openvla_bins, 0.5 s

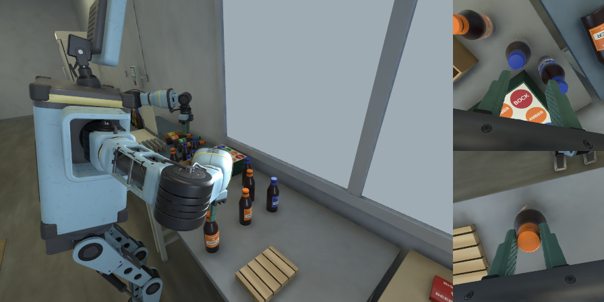R -61 227 755, -11 94 31, -61 -31 73, 29. L -256 -123 1350, -6 89 44, 21 -42 88, 47. Base. Camera 1444, -3 -91 -42

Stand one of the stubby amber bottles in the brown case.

124 88 114 128 128 128 0 128 128 128 128 128 128 109 128 128 128
